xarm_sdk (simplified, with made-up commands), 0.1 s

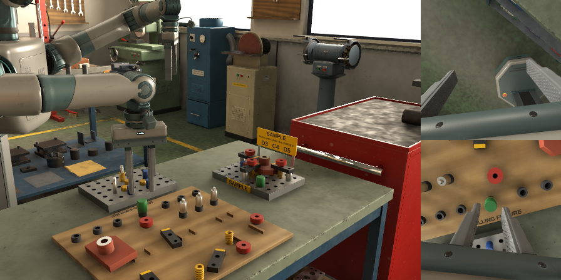R 567 -420 92, 0 1 -100, -94 -35 0, 39. L 556 259 273, 0 0 -100, 0 -100 0, 128. Base. Camera 784 -1407 540, -4 95 -31, 100 5 1
right.set_servo_cartesian([567.2, -420.1, 92.1, -180.0, 0.6, -69.5])
right.set_gripper_position(258)
left.set_servo_cartesian([555.9, 258.8, 272.8, -180.0, 0.1, 0.0])
left.set_gripper_position(850)
base.move(0.0, 0.0, 0.0)

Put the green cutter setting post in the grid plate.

right.set_servo_cartesian([567.4, -420.3, 87.7, -179.9, 0.2, -69.6])
left.set_servo_cartesian([555.8, 259.0, 272.9, -180.0, 0.1, 0.0])
base.move(0.0, 0.1, 0.0)
